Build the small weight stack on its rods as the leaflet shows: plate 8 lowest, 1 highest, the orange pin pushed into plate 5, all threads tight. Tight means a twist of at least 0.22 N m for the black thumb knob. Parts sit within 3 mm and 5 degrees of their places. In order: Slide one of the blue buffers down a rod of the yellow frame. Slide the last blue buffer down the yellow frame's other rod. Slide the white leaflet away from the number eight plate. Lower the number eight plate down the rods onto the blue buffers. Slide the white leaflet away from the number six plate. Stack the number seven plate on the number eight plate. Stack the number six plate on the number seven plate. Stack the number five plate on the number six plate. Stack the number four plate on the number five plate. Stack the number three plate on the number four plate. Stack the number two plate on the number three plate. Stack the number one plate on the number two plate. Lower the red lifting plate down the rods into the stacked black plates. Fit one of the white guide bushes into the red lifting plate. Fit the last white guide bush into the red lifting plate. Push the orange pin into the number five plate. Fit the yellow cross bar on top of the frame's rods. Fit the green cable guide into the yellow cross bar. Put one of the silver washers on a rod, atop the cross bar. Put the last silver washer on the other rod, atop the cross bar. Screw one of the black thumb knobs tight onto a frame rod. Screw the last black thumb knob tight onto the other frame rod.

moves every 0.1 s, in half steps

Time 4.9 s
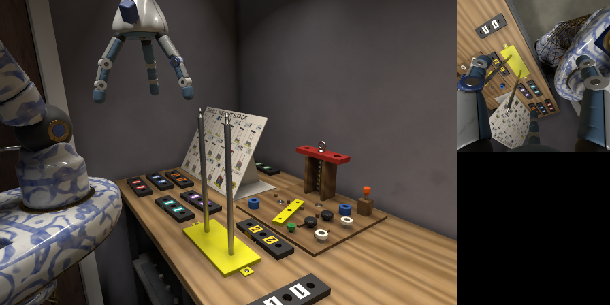C516 R463510380500600500408500540142t500418647i571541647m429541647e383457370

hold
R500494500
R500482500e500482500
R500468500e500466500
R500466500e500462500
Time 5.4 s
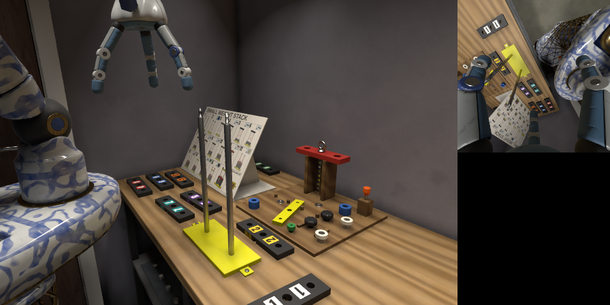C516 R463505380500600500408500540142t500418647i571541647m429541647e383453370

R500478500e500474500
hold
hold
hold
hold
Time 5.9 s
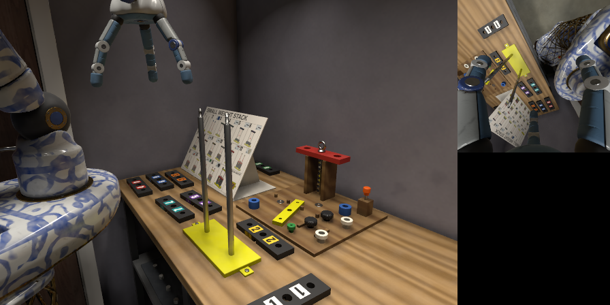C516 R463504380500600500408500540142t500418647i571541647m429541647e383450370

R499502513502508501500
R497504531503520502500
R495510558507536504500
R493516580510550506500
R491520595512562507500
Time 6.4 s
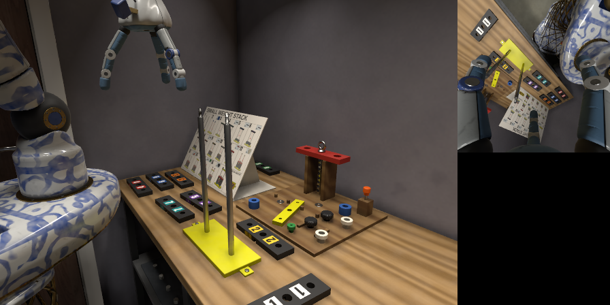C516 R462507394497600505425494566142t500418647i571541647m429541647e383447376

R492522603514568508500
R494524606514570508500
R499524605515570507500
R506526602516570505500
R512530599517570503500
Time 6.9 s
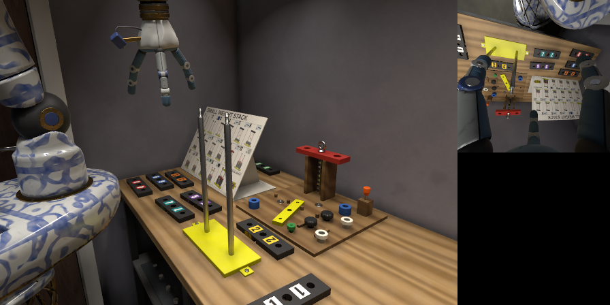C516 R462514422499598518480482596142t500418647i571541647m429541647e384443386

R523534593518570501500
R532538590517570499500
R541540583516570496500
R549544581516570493500
R557546579515572490500
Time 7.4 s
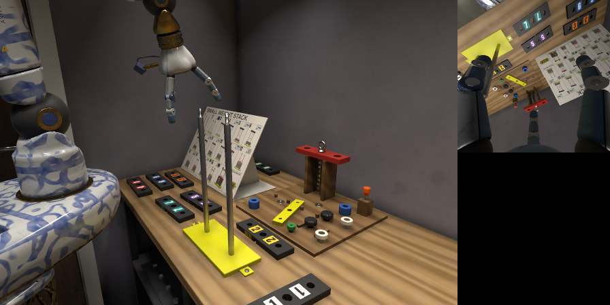C516 R472525445516595526541469586142t500418647i571541647m429541647e390441397

R561546577513570489500
R562548575514570488500
R561546570514566488500
R553540563513556489500
R543530552511544493500
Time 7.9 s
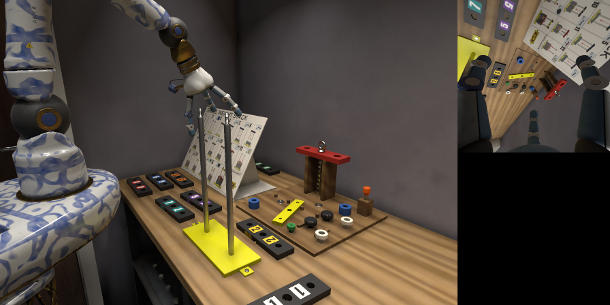C516 R488537463537591520578458546142t500418647i571541647m429541647e402440413

R529520537509530494500
R517512522505518496500
R507504511502510497500
hold
R501500498501500498500
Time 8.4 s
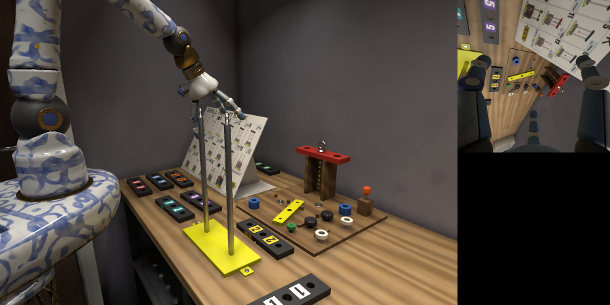C516 R491539467542589517582455534142t500418647i571541647m429541647e407441418

hold
hold
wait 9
B500500499
B502501493
B505502481
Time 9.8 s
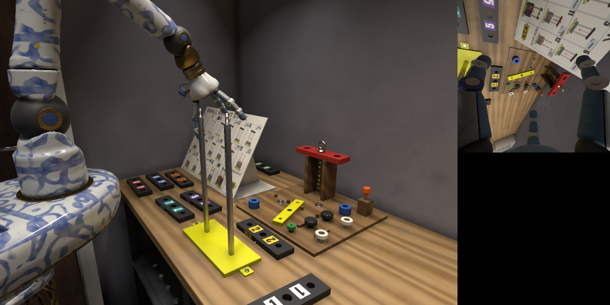C516 R493539466542589517582454533142t500418647i571541647m429541647e407441418

B508502467
B510503455
B513504444
B516505435
R501500503 B517505429
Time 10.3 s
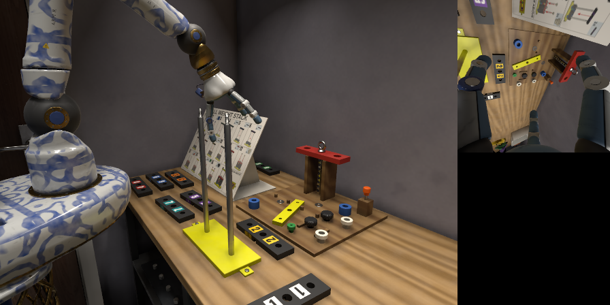C516 R506539451545589509587454516142t500418647i571541647m429541647e412441421

B518505424
B518505424
B518505425
B517505431
B515505437
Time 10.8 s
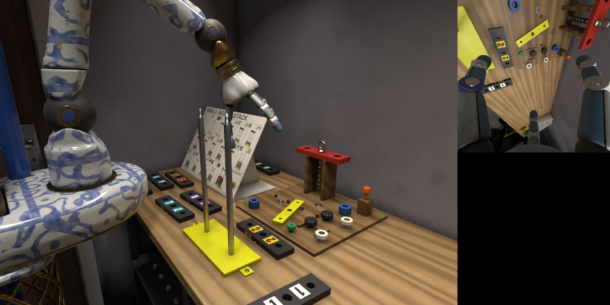C516 R519539427545589496589454492142t500418647i571541647m429541647e420441423

B512504448
B510503458
B507502473
B503501486
hold
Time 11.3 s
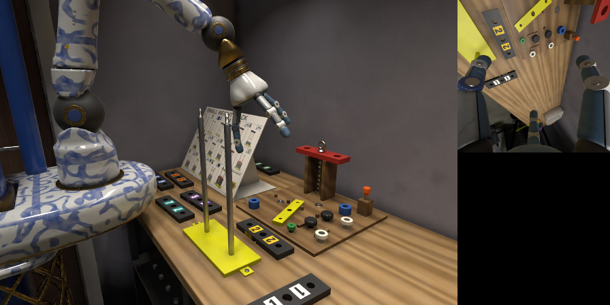C516 R522539417545589491587454483142t500418647i571541647m429541647e424441424

hold
hold
R510510503t500501500i499500500m501500500
R521522508t500507500i494497500m506497500
R542540516t500512500i490494500m510494500
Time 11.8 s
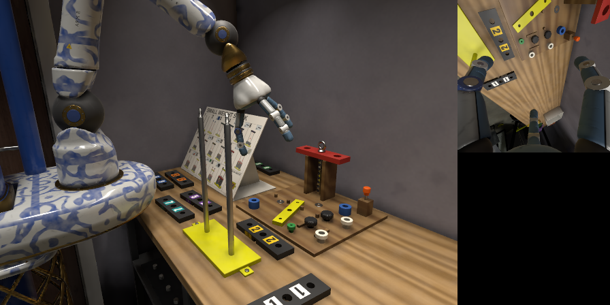C516 R525542418545589491587454482138t500423647i566539647m433539647e427442424

R558558524t500511500i491494500m509494500
R574574529t500509500i491495500m509495500
R579580532t500506500i491495500m509495500
R581582533t500505500i491495500m509495500
R582584534t500505500i491495500m509495500
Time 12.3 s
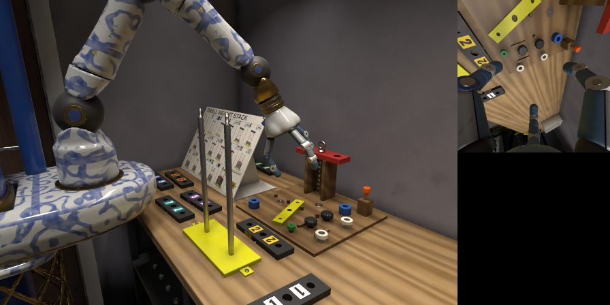C516 R543560425544589491588455482109t500436647i553531647m447531647e453452431

R584584532t500506500i491495500m509495500
R582584531t500508500i491494500m509494500
R581582533499498497500t500508500i491494500m510494500
R575574531t500508500i490494496m510494496
R563564527t500508499i490494491m510494491
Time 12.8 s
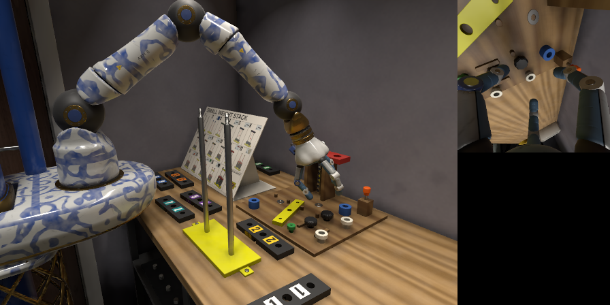C516 R566584434544589491588455483075t500448647i537521645m463521645e475473438

R550550521t500508500i490494488m511494487
R534534514t500510496i490495490m510495490
R521520508t500511491i490495494m509495494
R510508503t500511488i491495497m509495498
Rt500512490i495497499m505497499
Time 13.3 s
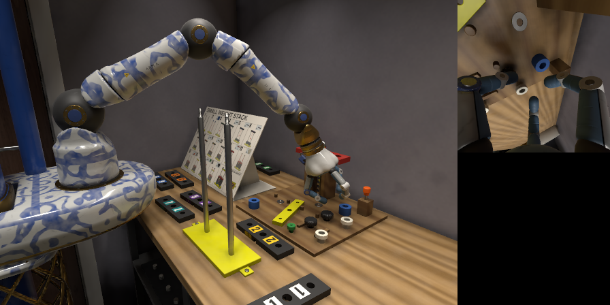C516 R573591437545589491587455483040t500466636i522513633m479513633e481484440

R500500500t500510495i495497500m504497500
Rt500507498i496498500m503498500
Rt500505499
Rt500504500m502499500
Rt500505500
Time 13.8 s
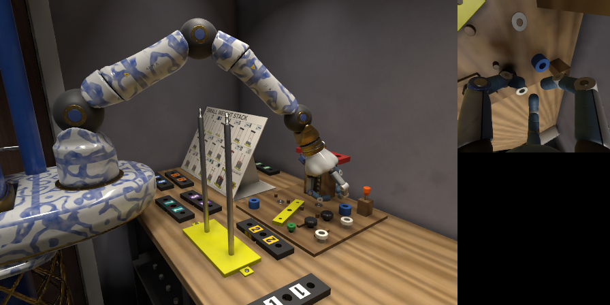C516 R573591437545589491587454483027t500476633i517510633m482510633e481484440

R501498498t500503499i498499499m502499499
Rt500504498i495497497m505497497
Rt500500499i499499500m501500500
Rt500501501i502501501m499501501
hold
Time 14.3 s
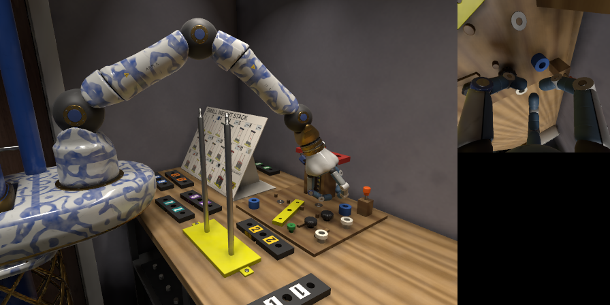C516 R573591437545589491587454483022t500480632i516509632m484509632e481484440

Ri498499503m502499503
Ri510506505m489506505
Ri511506505m488506505
Ri512507505m488507505
Ri507504504m493504504
Ri505503504m495503504
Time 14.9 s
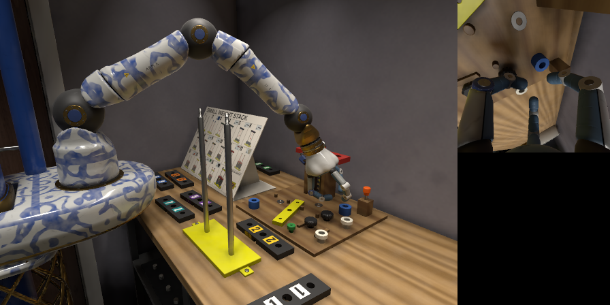C516 R573591437545589491587454483041t500480633i529517640m471517640e481484440

Ri504502503m496503503
Ri504502503m496503503
Ri505503503m496503503
Ri505503503m496502503
Ri505503503m495502503
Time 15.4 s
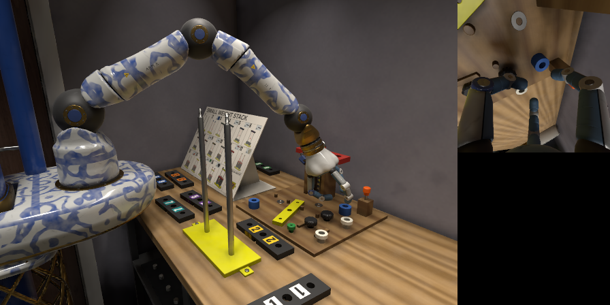C516 R573591437545589491587454483052t500480633i536520645m465521645e481484440

hold
Rm498501501
R502506504
R508518510500498500500
R514532516
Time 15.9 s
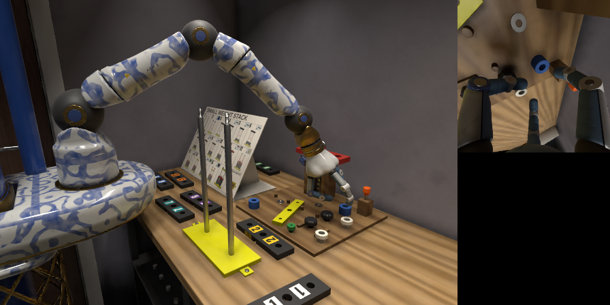C516 R573592437545589491587454483057t500480633i539522647m461522647e482486441

R518544520
R517542522
R513532517500498500500
R508518510
hold
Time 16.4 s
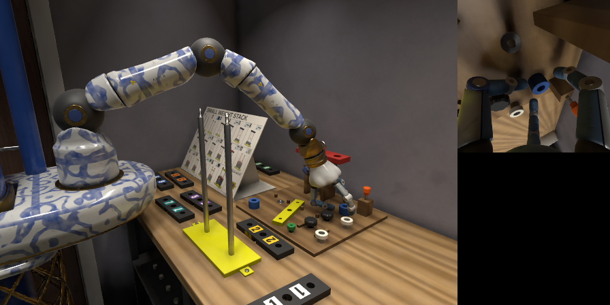C516 R577602442544589492588455484057t500480633i539522647m461522647e486495443

hold
hold
Ri491495501m509495501
Ri494497503m506497503
Ri494496503m506497503
Ri494496502m506496502
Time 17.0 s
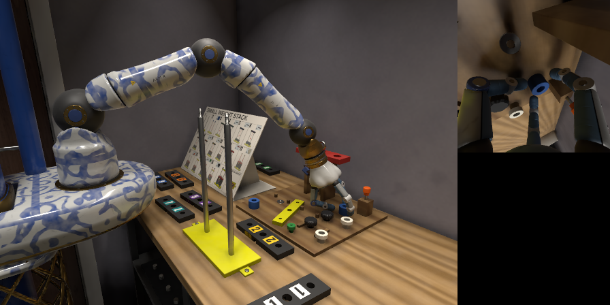C516 R577602442545589492588455484048t500480633i533519649m467519649e486495443

R500500500i493496502m507496502
Ri492496501m508495501
Ri491495500m509495500
Ri489494498m511494498
Ri489494498m511494498
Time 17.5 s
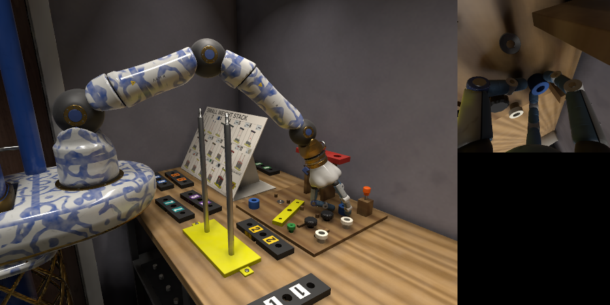C516 R577602442545589492588455484032t500480633i523513651m477513651e486495443

Ri488494497m512494497
hold
Rm512497497
R498500499i488497497
R494490494
R489476487
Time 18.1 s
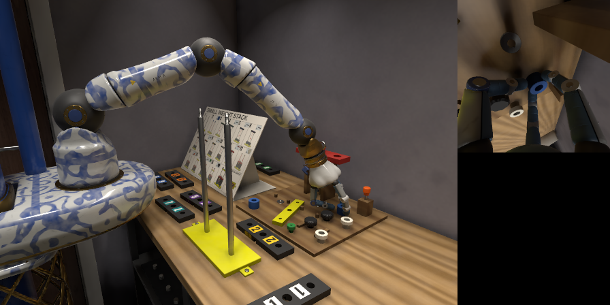C516 R577601442545589492588455484029t500480633i522510651m478509651e486494443

R478450475500504500500
R463432468500508500500
R446418465500516500500
R432410466501528503500
R425408466501534503500
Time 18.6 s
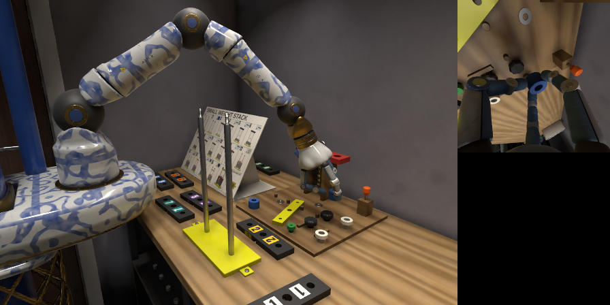C516 R565583434544589487585454474029t500480633i522510651m478509651e475475443

R422408467499536502500
R423410465499536502500
R423410465499538502500
R423408465499538502500
R422408467499538502500
